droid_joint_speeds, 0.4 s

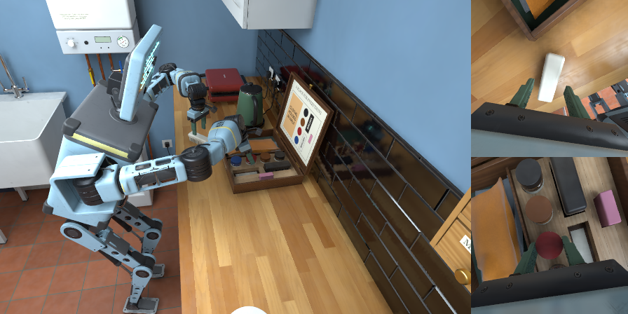R joints 125 -7 -96 64 -102 76 -115, 605 113 54, 40 7 -91, 14 -99 -1, 49. L joints 138 72 -98 135 -77 94 -153, 355 302 81, 0 0 -100, -58 -82 0, 60. Torso joints 396. Base. Camera 482 -946 885, 4 79 -62, 100 -2 3

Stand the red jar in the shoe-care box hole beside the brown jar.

[-0.01, -0.01, 0.00, -0.03, 0.01, 0.01, -0.02, 0.47, -0.03, 0.01, -0.01, 0.01, -0.04, -0.03, 0.00, 0.46, 0.000, 0.000, 0.000, 0.000]
